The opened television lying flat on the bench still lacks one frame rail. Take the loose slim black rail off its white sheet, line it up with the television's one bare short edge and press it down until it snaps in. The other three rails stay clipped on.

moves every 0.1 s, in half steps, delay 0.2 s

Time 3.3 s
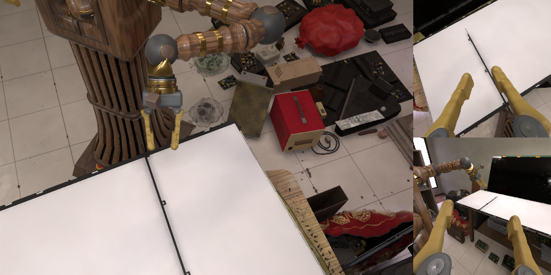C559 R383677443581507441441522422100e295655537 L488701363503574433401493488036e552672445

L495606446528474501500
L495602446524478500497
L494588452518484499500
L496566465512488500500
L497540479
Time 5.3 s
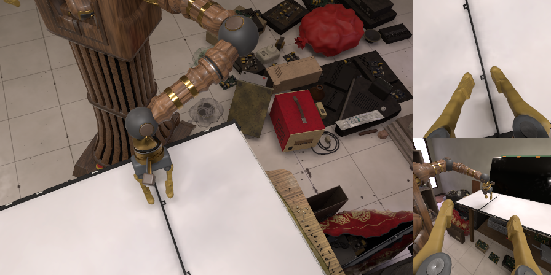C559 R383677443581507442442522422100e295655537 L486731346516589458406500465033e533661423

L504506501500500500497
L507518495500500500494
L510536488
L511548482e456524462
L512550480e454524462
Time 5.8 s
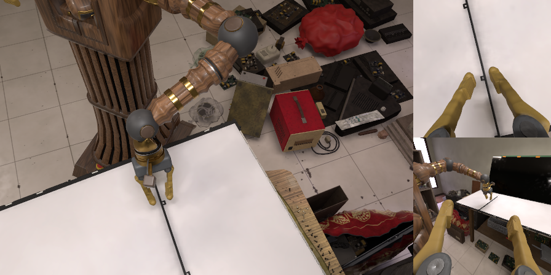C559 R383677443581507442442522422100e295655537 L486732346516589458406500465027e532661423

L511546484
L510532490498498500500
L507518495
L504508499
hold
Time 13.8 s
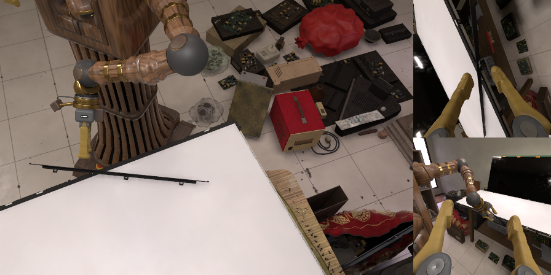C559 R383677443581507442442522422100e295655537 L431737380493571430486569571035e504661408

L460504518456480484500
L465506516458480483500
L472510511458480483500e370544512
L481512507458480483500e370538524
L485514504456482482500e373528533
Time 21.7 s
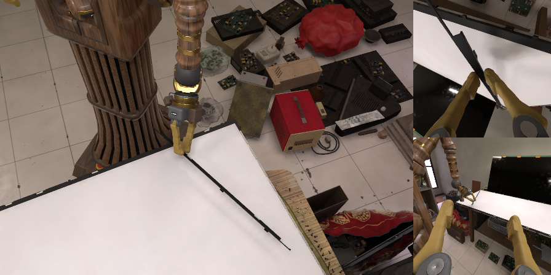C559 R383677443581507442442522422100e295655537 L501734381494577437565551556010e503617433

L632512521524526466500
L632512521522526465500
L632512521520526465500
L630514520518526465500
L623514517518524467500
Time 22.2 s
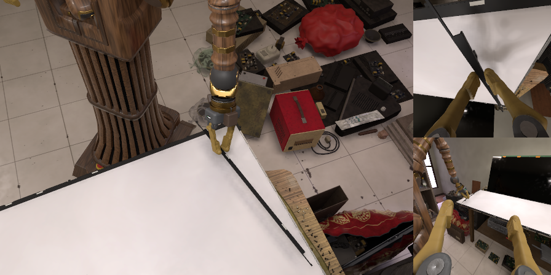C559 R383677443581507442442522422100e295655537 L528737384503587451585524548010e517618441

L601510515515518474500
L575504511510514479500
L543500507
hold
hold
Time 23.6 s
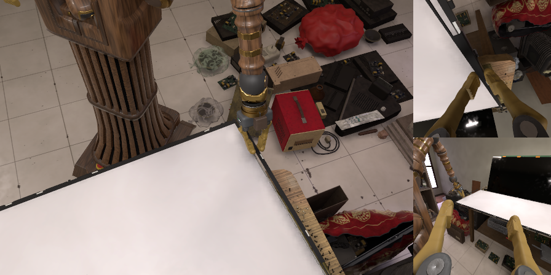C559 R383677443581507442442522422100e295655537 L550740387515590460594500535010e527623443

L504514501
L502516498
L500514500
L498508500
L498502500
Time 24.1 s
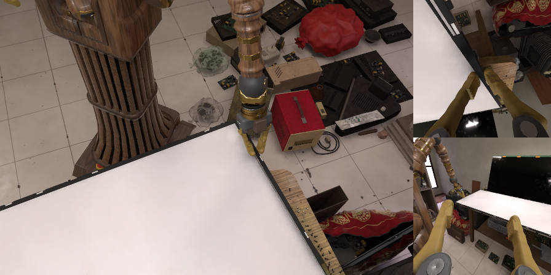C559 R383677443581507442442522422100e295655537 L550742386515590460594500535010e526624441

L498500500
L500500502502500500500
hold
hold
L502498502500502500510
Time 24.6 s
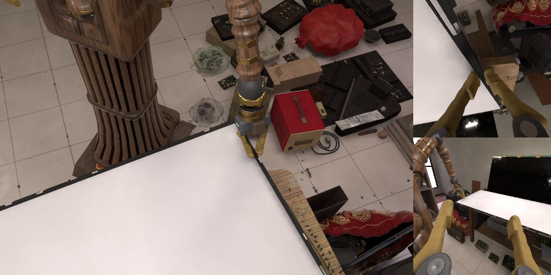C559 R383677443581507442442522422100e295655537 L549744386515591460594500535010e525625439

L502498502500502500508
hold
hold
hold
L504492503
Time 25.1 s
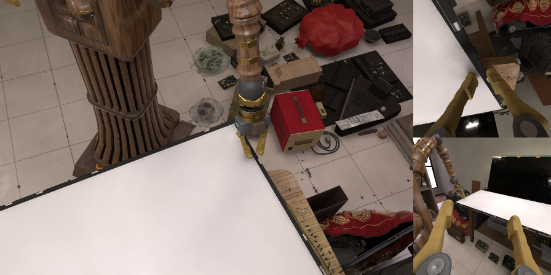C559 R383677443581507442442522422100e295655537 L549744386515591461594500534018e526625439

L506486499500500500491
L513480484500498500500
L522478465500496500491
L536482441500494500500
L548486423498494500500
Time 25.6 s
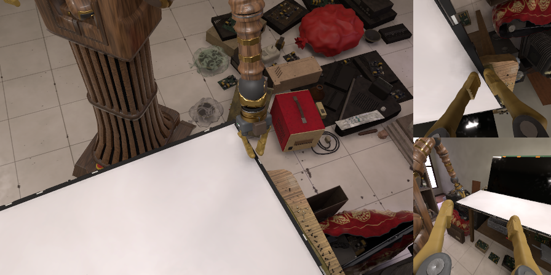C559 R383677443581507442442522422100e295655537 L550742385515591461594500535009e527625441

L554492412498492500500
L554494410498492498500
L551496415500492498500
L547496425
L538498446498496500500
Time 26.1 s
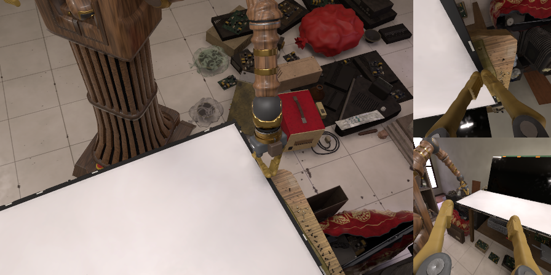C559 R383677443581507442442522422100e295655537 L559740366517591462592500539000e538634444

L528498464
L517496483498498500500
hold
hold
hold
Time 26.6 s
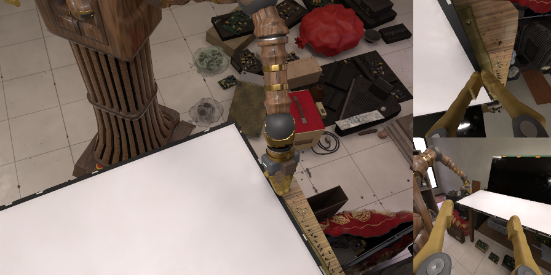C559 R383677443581507442442522422100e295655537 L566741356518591462591500542000e542645440

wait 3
L499496506
hold
hold
L501496506
hold
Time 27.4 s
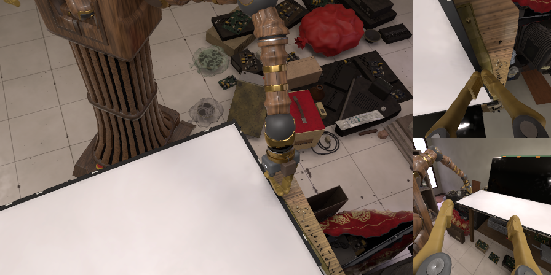C559 R383677443581507442442522422100e295655537 L566741355518591462591500542000e542646440

hold
L501504506
L501510506
L503518507498500500500
L503520507
L503520507
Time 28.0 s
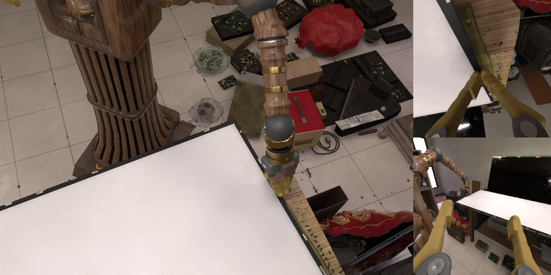C559 R383677443581507442442522422100e295655537 L566742355518591462591500542000e542646439

L501520506
L501524506
L501526506
hold
hold
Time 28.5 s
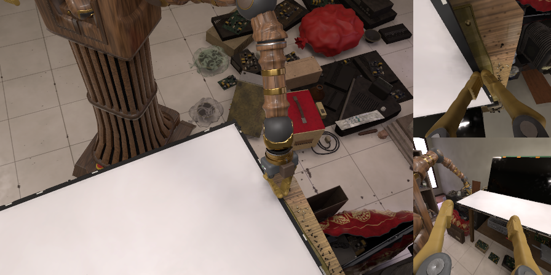C559 R383677444581507442442522422100e295655537 L566744355518590460591500542000e542648438

L503518507
L503510507
L501498506
L501486506
L501478506
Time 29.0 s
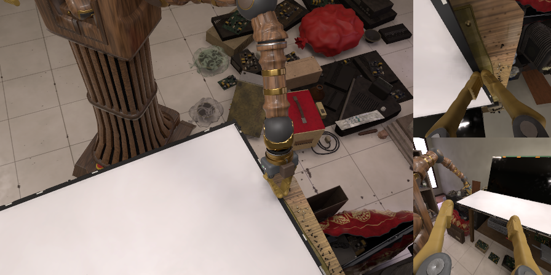C559 R383677443581507442442522422100e295655537 L566744355518590461591500542000e543648438

L501472508
L501476508
hold
hold
hold
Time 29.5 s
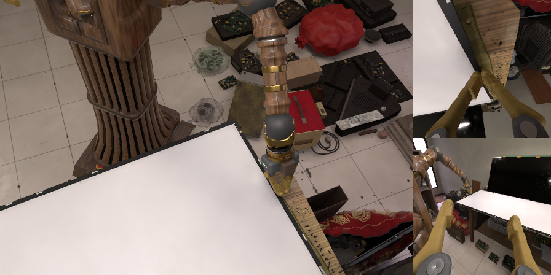C559 R383677443581507442442522422100e295655537 L566741355518590461591500542000e542646439

hold
L499482508500500500531
L499470508500500500540
L498446512500500500540
L495424517500500500540e472460495
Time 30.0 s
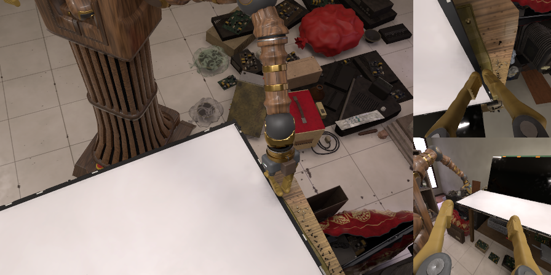C559 R383677443581507442442522422100e295655537 L566741355518591461591500542004e542645440

L492404523500500500540e458440497
L489392529500502500540e448428497
L487390530e441426500
L488394532500500500500e443434500
L491412529e446450495
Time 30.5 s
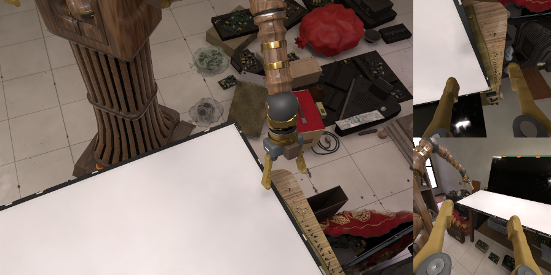C559 R383677443581507442442522422100e295655537 L564723359518590461591500542100e538633444

L494436521e456468486
L498462514
hold
hold
hold
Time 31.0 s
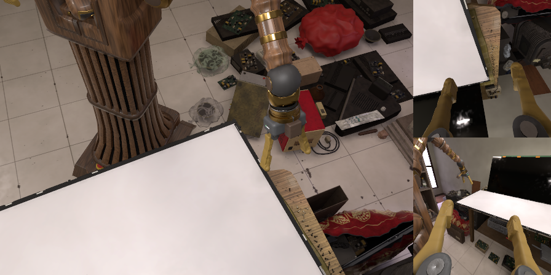C559 R383677443581507442442522422100e295655537 L562708363518590461591500542100e530621450

hold
hold
L502494502
hold
hold
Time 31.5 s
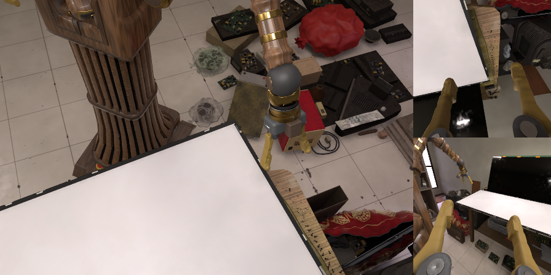C559 R383677443581507442442522422100e295655537 L562708363518591461591500542100e530620450

hold
hold
hold
hold
hold
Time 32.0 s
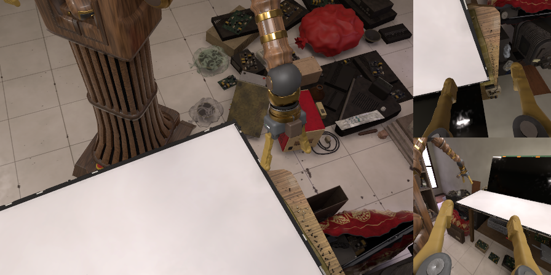C559 R383677443581507442442522422100e295655537 L562708363518591461591500542100e530620450

hold
hold
hold
hold
hold
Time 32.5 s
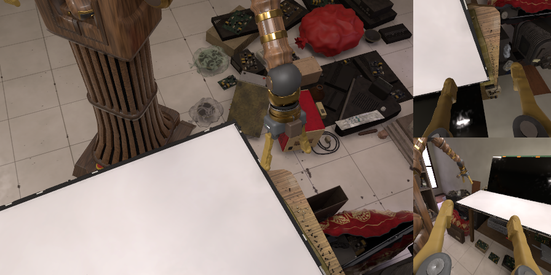C559 R383677443581507442442522422100e295655537 L562708363518591461591500542100e530620450

hold
hold
hold
hold
hold
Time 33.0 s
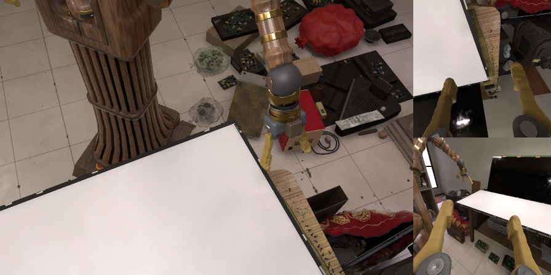C559 R383677443581507442442522422100e295655537 L562708363518591461591500542100e530620450

done
